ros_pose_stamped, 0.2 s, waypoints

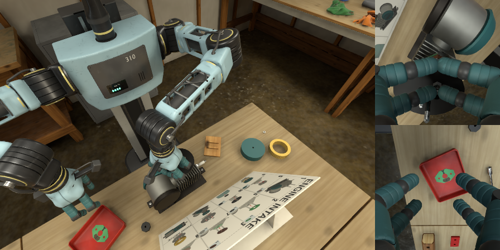R 411 -266 216, 0 0 -100, 100 0 0, 41, tips 18 -29 131, 19 29 131, -19 28 131, -19 -29 131. L 456 -31 181, 0 0 -100, -85 -53 0, 0, tips 19 7 108, 19 -7 108, -19 -8 109, -19 8 109. Base. Camera 706 -87 723, -54 28 -79, 54 84 -7
right_pose: {position: {x: 0.4110, y: -0.2660, z: 0.2163}, orientation: {x: -0.707, y: -0.707, z: -0.001, w: 0.001}}
right_gripper: {position: 0.0414}
right_thumb: {thumb_x: 0.0183, thumb_y: -0.0287, thumb_z: 0.1312}
right_index: {index_x: 0.0186, index_y: 0.0289, index_z: 0.1310}
right_middle: {middle_x: -0.0186, middle_y: 0.0284, middle_z: 0.1310}
right_ring: {ring_x: -0.0186, ring_y: -0.0287, ring_z: 0.1308}
left_pose: {position: {x: 0.4556, y: -0.0311, z: 0.1813}, orientation: {x: -0.876, y: 0.483, z: 0.000, w: 0.002}}
left_gripper: {position: 0.0000}
left_thumb: {thumb_x: 0.0187, thumb_y: 0.0065, thumb_z: 0.1077}
left_index: {index_x: 0.0186, index_y: -0.0065, index_z: 0.1077}
left_middle: {middle_x: -0.0186, middle_y: -0.0084, middle_z: 0.1089}
left_ring: {ring_x: -0.0186, ring_y: 0.0084, ring_z: 0.1088}
base: {forward: 0.0000, left: 0.0000, turn_left: 0.000}

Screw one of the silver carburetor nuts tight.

right_pose: {position: {x: 0.4109, y: -0.2657, z: 0.2164}, orientation: {x: -0.708, y: -0.707, z: -0.003, w: -0.002}}
right_gripper: {position: 0.0409}
right_thumb: {thumb_x: 0.0183, thumb_y: -0.0290, thumb_z: 0.1312}
right_index: {index_x: 0.0186, index_y: 0.0279, index_z: 0.1304}
right_middle: {middle_x: -0.0186, middle_y: 0.0286, middle_z: 0.1308}
right_ring: {ring_x: -0.0186, ring_y: -0.0288, ring_z: 0.1306}
left_pose: {position: {x: 0.4458, y: -0.0347, z: 0.1807}, orientation: {x: -0.709, y: 0.705, z: 0.000, w: 0.002}}
left_gripper: {position: 0.0004}
left_thumb: {thumb_x: 0.0187, thumb_y: 0.0055, thumb_z: 0.1087}
left_index: {index_x: 0.0186, index_y: -0.0045, index_z: 0.1077}
left_middle: {middle_x: -0.0186, middle_y: -0.0054, middle_z: 0.1080}
left_ring: {ring_x: -0.0186, ring_y: 0.0054, ring_z: 0.1078}
base: {forward: 0.0007, left: 0.0001, turn_left: 0.001}
